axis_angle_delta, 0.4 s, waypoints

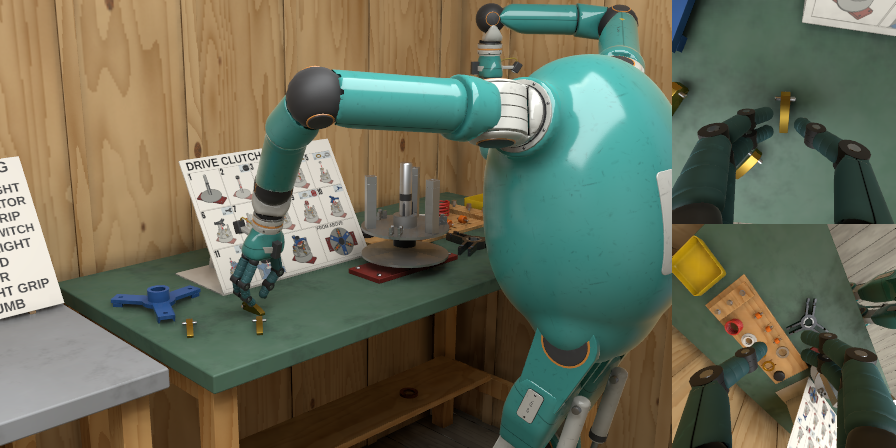R 400 -345 313, -1 0 -100, -80 60 0, 37, tips 0 -27 145, 12 26 147, -12 27 147. L 441 417 41, 26 -1 -97, -5 -100 0, 22, tips 0 20 145, 12 -20 146, -12 -19 146. Base. Camera -708 1471 604, 64 -72 -26, -75 -66 -1

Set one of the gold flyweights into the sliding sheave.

right position: 0.0 0.0 0.0; gripper: 3.7; thumb: 0.0 0.0 0.0; index: 0.0 0.0 0.0; middle: 0.0 0.0 0.0
left position: 0.0 0.1 -2.0; rotation: 0.45 -0.32 0.83 0.9; gripper: 1.2; thumb: 0.0 -0.1 0.0; index: 0.0 0.2 0.1; middle: 0.0 0.1 0.1
base: 0.0 0.0 0.0
